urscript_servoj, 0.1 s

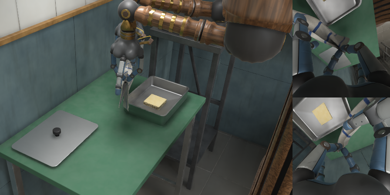R joints 51 62 -83 99 63 -100 28, 686 -265 240, 0 1 -100, 96 29 0, 0, tips 0 -7 175, 115 0 177, 0 11 174, -115 0 177. L joints -82 66 86 98 -67 -97 2, 592 -94 243, -1 1 -100, -96 -28 1, 1, tips 0 12 175, 129 0 171, -1 -9 174, -115 0 177. Torso joints 551. Base. Camera -17 930 926, 37 -75 -54, -87 -49 7
servoj([0.8892, 1.0760, -1.4508, 1.7343, 1.0970, -1.7482, 0.4818]) # right
rq_move(255) # right
set_thumb([0.000, -0.007, 0.175]) # right
set_index([0.115, 0.000, 0.177]) # right
set_middle([0.000, 0.011, 0.174]) # right
set_ring([-0.115, 0.000, 0.177]) # right
servoj([-1.4229, 1.1473, 1.5060, 1.7084, -1.1681, -1.6902, 0.0399]) # left
rq_move(254) # left
set_thumb([0.000, 0.012, 0.175]) # left
set_index([0.129, 0.000, 0.171]) # left
set_middle([-0.001, -0.009, 0.174]) # left
set_ring([-0.115, 0.000, 0.177]) # left
set_torso([0.551])
set_base([0.000, 0.000, 0.0000])

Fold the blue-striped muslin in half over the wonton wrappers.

servoj([0.9580, 1.0698, -1.4308, 1.7190, 1.0829, -1.7628, 0.5446]) # right
set_thumb([0.000, -0.001, 0.171]) # right
set_middle([0.000, 0.002, 0.168]) # right
servoj([-1.3658, 1.1620, 1.4588, 1.5649, -1.1541, -1.6665, -0.0229]) # left
rq_move(255) # left
set_thumb([0.000, 0.006, 0.172]) # left
set_middle([0.000, 0.000, 0.168]) # left
set_ring([-0.116, 0.000, 0.177]) # left
set_base([0.000, 0.000, -0.0003])
